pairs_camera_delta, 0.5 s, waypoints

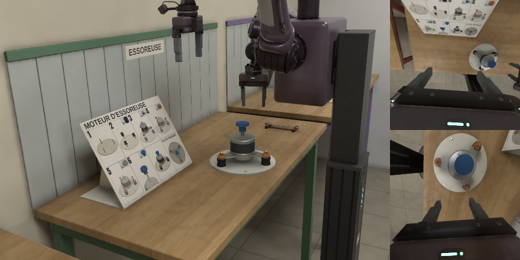R 234 -106 1611, 4 95 31, -97 -5 25, 68. L -19 -237 1286, 4 95 30, 52 -28 81, 110. Base. Camera 619, -3 -95 -31

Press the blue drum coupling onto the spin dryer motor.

done
